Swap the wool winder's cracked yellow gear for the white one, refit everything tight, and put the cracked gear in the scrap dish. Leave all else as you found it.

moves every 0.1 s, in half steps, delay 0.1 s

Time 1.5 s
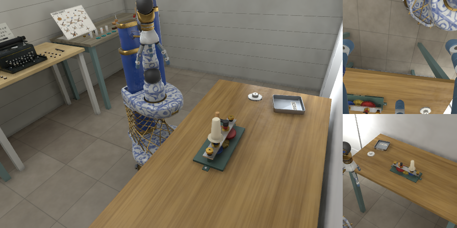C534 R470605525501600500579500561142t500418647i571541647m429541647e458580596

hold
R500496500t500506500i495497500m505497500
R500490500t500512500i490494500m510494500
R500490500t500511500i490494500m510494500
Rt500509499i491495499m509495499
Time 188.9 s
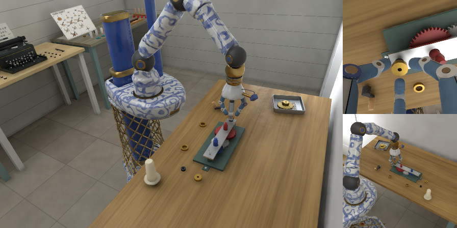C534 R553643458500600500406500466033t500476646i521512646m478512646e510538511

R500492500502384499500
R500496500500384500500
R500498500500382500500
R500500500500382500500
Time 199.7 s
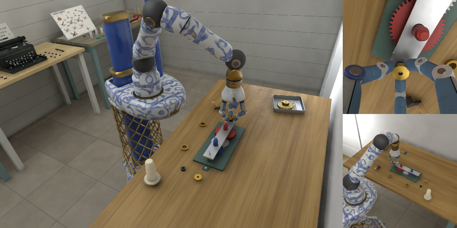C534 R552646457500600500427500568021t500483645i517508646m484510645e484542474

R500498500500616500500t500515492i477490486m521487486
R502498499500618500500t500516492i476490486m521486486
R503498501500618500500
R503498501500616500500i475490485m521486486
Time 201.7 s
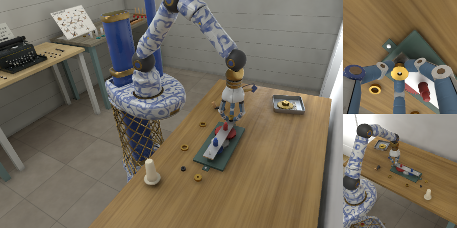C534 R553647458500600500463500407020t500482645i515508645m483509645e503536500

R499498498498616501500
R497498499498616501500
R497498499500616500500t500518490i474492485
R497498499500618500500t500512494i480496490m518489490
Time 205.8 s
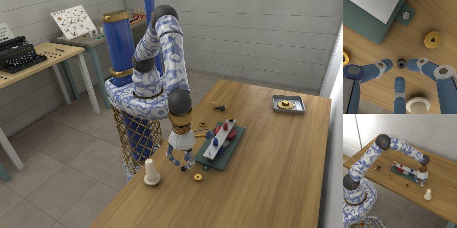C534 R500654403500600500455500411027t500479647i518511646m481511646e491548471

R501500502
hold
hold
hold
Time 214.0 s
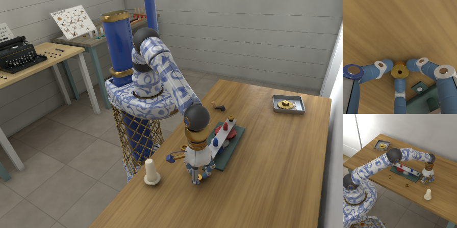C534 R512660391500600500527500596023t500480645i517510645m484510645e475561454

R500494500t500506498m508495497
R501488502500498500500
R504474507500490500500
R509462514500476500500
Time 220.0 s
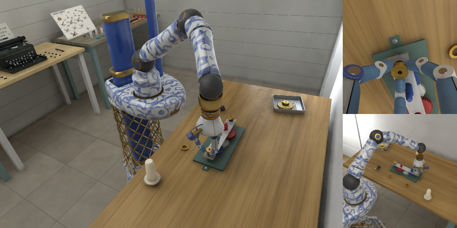C534 R524645409500600500478500598025t500480646i518509646m483510646e515555485

R500498500500406500500t500498500m498501500
R500494500500388500500i501500499
R498490501500384500500
R498488501500382500500
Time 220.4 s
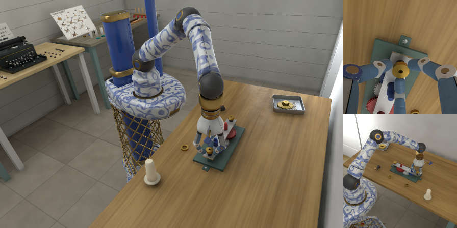C534 R524644409500600500414500551029t500478646i519511645m481511646e511552484

R500488500502382499500t500499500i501501500m499500500
R500488500502382499500t500498500i502501501m498501500
R499492498500384500500i502501501
R500496500500384500500t500498501i502501501
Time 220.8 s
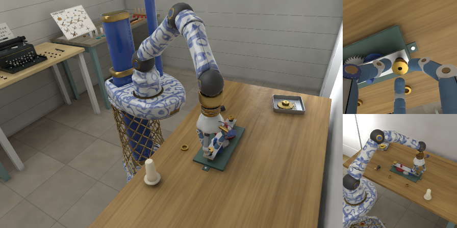C534 R524642409500600500406500466032t500476646i521512646m479512646e505548481

R500498500502382499500m499501501
R500498500502382499500
R500498500501384497500
R500500500500384500500
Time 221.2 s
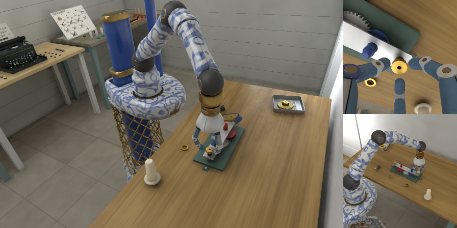C534 R524642409500600500456500410034t500475647i522512646m478513647e500546479

R500500500500384500500
R500500500502384499500
R500498500502384499500
R500500500500384500500
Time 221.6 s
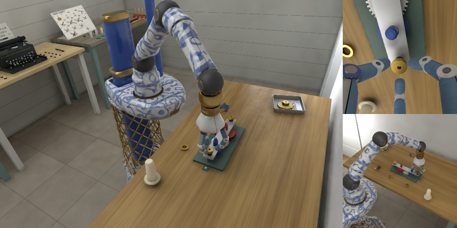C534 R524642409500600500550500413035t500475647i522512646m478513647e493544476

R500500500500384500500
R500500500502382499500
R500500500502384499500
R500500500500384500500
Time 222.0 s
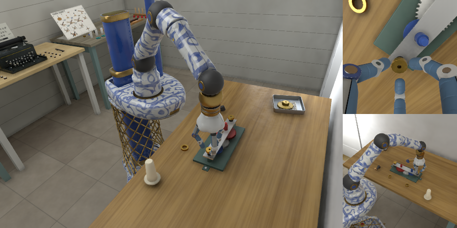C534 R524642409500600500596500472035t500475647i522512646m478513647e489544473

R500500500500382500500
R498498501500384500500
R498500501500384500500
R500500500500384500500
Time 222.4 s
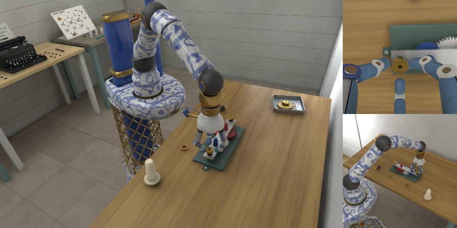C534 R524642409500600500584500555035t500475647i522512646m478513647e483544470

R500502500502382499500
R500506500502382499500
R500508500499384498500
R500510500499384498500
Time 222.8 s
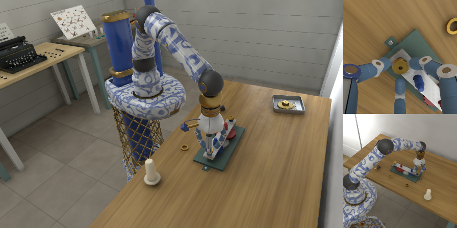C534 R524643409500600500511500599035t500475647i522512646m478513647e478546467

R498510501500384500500
R501510502500396500500t500505500i496498500m505497500e467518477
R501510504500418500500e443538459
R500504500500448500500t500505500i496498500m505497500e435544455
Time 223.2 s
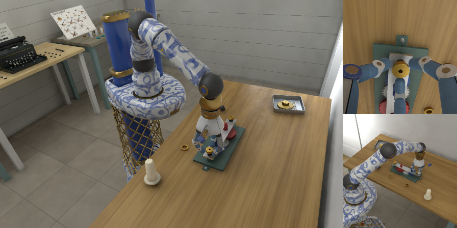C534 R524645410500600500436500577030t500477647i520511646m480512647e472549462

R499498496499478498500t500502499i498499499m503498498
Rt500505498i493496497m508496496
Rt500508496i488493494m513493493
R500500500t500506497i490494495m510494495
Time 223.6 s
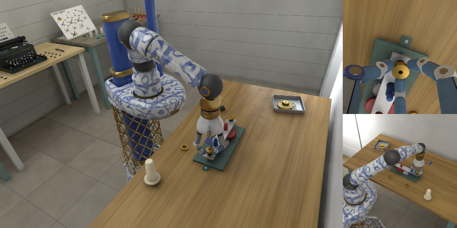C534 R524645409500600500425500566023t500482646i518511646m483510646e464554457

R500500500500514500500t500507497i488493494m512493494
R500498500500538500500
R500498500500566500500
R500500500500594500500
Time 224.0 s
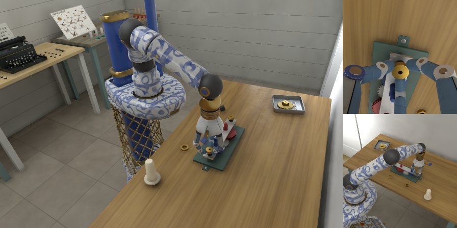C534 R524645409500600500439500579022t500482645i518510646m484510646e465553457

R500500500500612500500t500508496i487494494m512492493
R502498499500616500500t500509495i485493492m513491492
R502498499500616500500t500511495i483492491m515490491
R500498500500618500500t500511495m515489491
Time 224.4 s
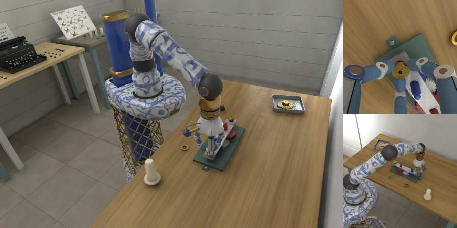C534 R524645409500600500515500599022t500482645i518509646m484510646e469550460

R500498500500618500500i482492491
R500498500500616500500e521494512
R502498499500616500500
R502498499500618500500
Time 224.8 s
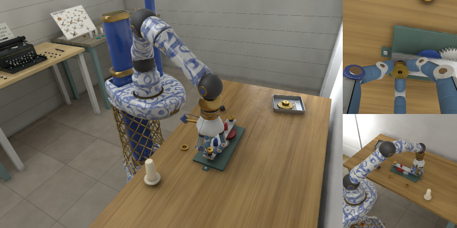C534 R524645409500600500586500552021t500482645i517509645m484509645e475548464

R502500499500618500500
R500500500500616500500
R500498500500616500500
R502500499500618500500
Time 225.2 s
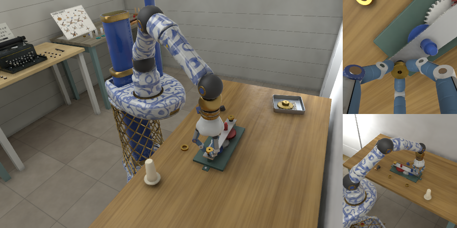C534 R524645409500600500595500468021t500482645i517509645m484509645e480546467

R502500499500618500500
R502498499500616500500
R500498500500616500500t500513494i484493492
R500500500500616500500
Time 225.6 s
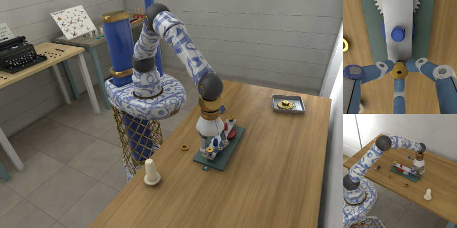C534 R524645409500600500536500407021t500481645i516509645m484508646e486546470

R500500500500616500500
R500498500498618501500
R500500500499618503500
R502500499500618500500
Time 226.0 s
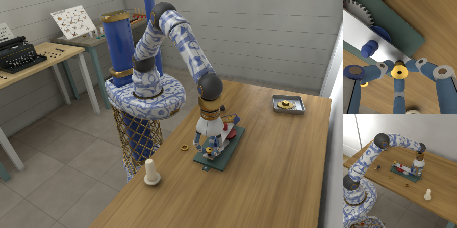C534 R524645409500600500452500412021t500482645i516510645m483509646e491545474

R502500499500616500500
R500500500498616501500i485491491
R500500500499616503500
R500498500500618500500
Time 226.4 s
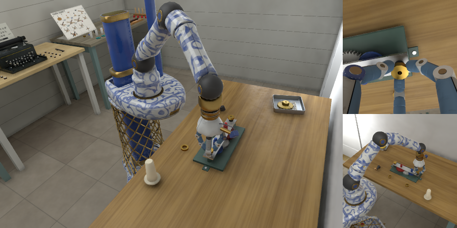C534 R524646409500600500402500480021t500482645i516510645m483509646e497546477

R500498500500618500500
R500500500500618500500e522508510
R502500499499616503500
R502500499499616503500
